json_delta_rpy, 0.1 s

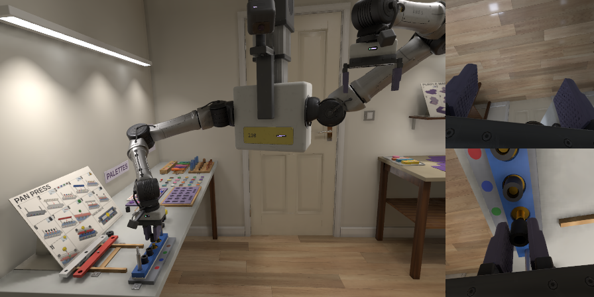R 455 -325 866, 0 0 -100, 36 -93 0, 21. L 342 336 1347, 0 0 -100, 0 -100 0, 94. Base. Camera 1069 288 1333, -88 -44 -19, -44 90 -5

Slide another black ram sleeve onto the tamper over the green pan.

{"right": {"position": {"x": -0.2, "y": 0.1, "z": -2.8}, "grip": 0.17}}
